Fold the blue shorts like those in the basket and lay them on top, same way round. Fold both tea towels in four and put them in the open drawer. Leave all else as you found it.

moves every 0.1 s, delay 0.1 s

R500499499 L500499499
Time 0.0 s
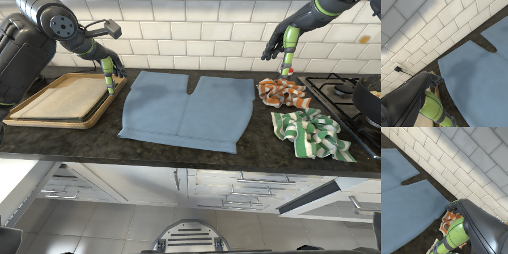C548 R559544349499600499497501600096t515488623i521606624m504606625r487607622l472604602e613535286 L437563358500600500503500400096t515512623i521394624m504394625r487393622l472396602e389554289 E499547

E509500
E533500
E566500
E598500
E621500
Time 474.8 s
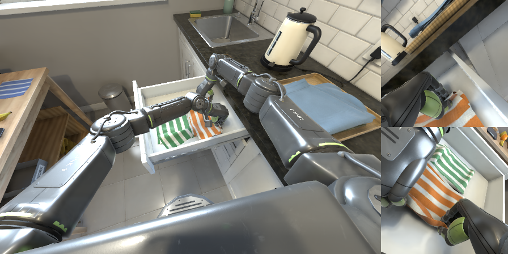C556 R524641387534593510410536473000t517535623i521549625m503546625r487548622l472549609e553572324 L537641350515599505405515471000t518467623i521453625m504454625r488452622l472451609e448582298 E488555

R501498498t498487502i500517500m500523501r500521500l501521500 L500499499t497512502i500480501m500479502r500483500l500479500
Rt499484502i500521499m501518500 L501499499t497516502i499481500m501485500r501492499l501486499
R502499498t499491501i500512499l502507499 L501499499t499509501i500489499m500491499r501494498l501493499
Ri500505500 L501499499t500502500
R501498498 Li500499500m500498500
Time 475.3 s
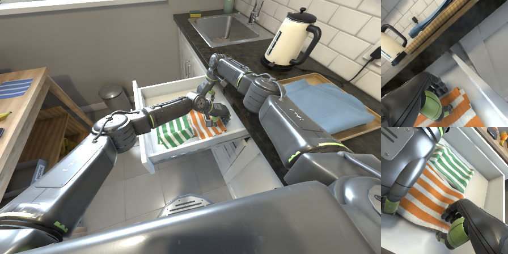C556 R525641388534593510410536473034t515522624i521571625m504571625r487571622l472573610e553572324 L537641350515599505405515471033t515478624i521430625m504431625r487432622l472427610e449582298 E488555

R501498498t500501500 L501499499r500499500
hold
R501499498 L501499499
R501499498
hold
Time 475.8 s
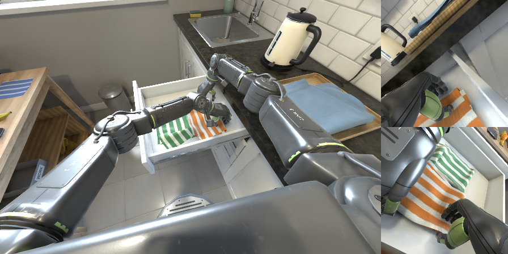C556 R526641388534593510410536473034t515522624i521571625m504572625r487571622l473574609e553572324 L538641351515599505405515471034t515478624i521429625m504429625r488428621l472426609e450582297 E488555

R500498498
hold
hold
hold
hold
R498489497 L498489498
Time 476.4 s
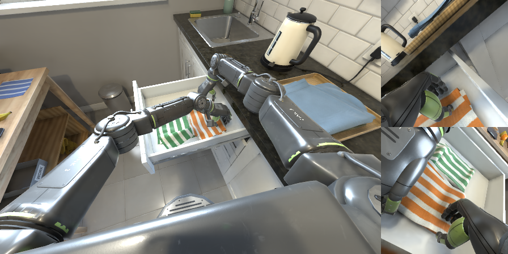C556 R526641388534593510410536473034t515522624i521571625m504572625r487571622l473574609e553572324 L538641351515599505405515471034t515478624i521429625m504429625r488428621l472426609e450582297 E488555

R497480497500500501500 L497480497
R496476497500500502500 L496476497
R496477496500500502500 L495477497
R493475496499500503500 L494476497e491485505
R492475495499500503500 L492475497
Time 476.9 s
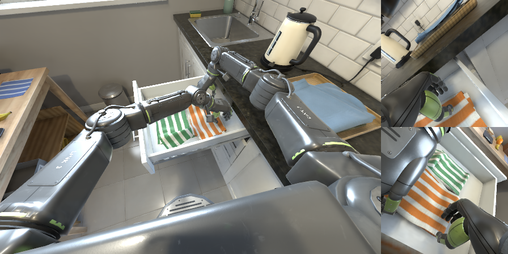C556 R525632387532594510410534473034t515522624i521571625m504572625r487571622l473574609e558569325 L537632350515599505405515471034t515478624i521429625m504429625r488428621l472426609e446577299 E488555

R489474494499500504500e503488503 L490475496
R488474494499500504500 L490474495499501501500
R487473494499500504500 L489473495
R487472494498500505500 L488473495
R490473495498501505500 L486474494500499500500
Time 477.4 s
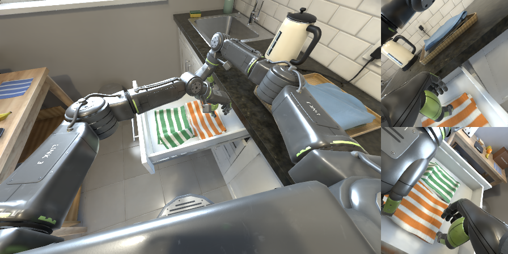C556 R519618385525596508408527472034t515522624i521571625m504572625r487571622l473574609e561563325 L532619348514599504405514472034t515478624i521429625m504429625r488428621l472426609e438569301 E488555

R493473496499501504500 L484473493
R496473497499503504500 L482474493500497500500e480483499
R498476497499504504500 L482477493500495500500e480483498
R499485497500503502500 L489486495e487489498
R499495498 L496495497
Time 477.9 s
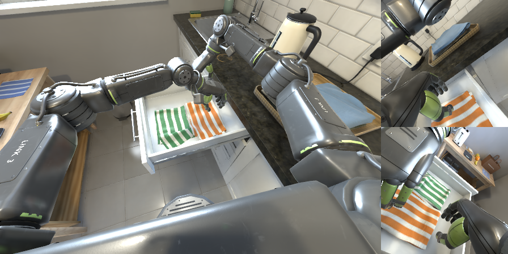C556 R515604384517598505405518476034t515522624i521571625m504572625r487571622l473574609e564558325 L523605345514599505407515467034t515478624i521429625m504429625r488428621l472426609e427559301 E488555

hold
hold
hold
hold
R499488497500503502500t500487500i500513500m500512500r501512500l500513500 L489489495500497499500t500512500i500488500m500488500r500488500l500488500
